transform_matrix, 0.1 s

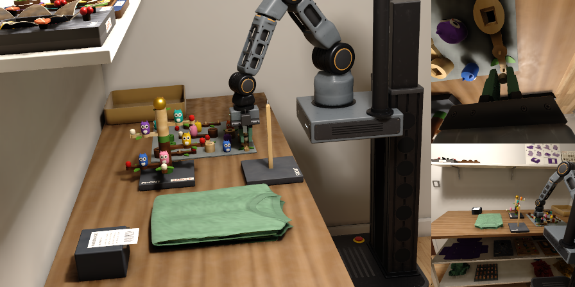R 395 158 873, 0 0 -100, -100 -4 0, 16. Base. Camera 525 2159 1594, -1 -94 -34, -100 4 -8
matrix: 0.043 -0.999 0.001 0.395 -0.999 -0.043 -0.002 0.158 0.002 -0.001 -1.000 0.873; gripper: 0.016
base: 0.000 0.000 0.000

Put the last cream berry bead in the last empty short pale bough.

matrix: 0.046 -0.999 0.001 0.396 -0.999 -0.046 0.004 0.163 -0.004 -0.001 -1.000 0.872; gripper: 0.009
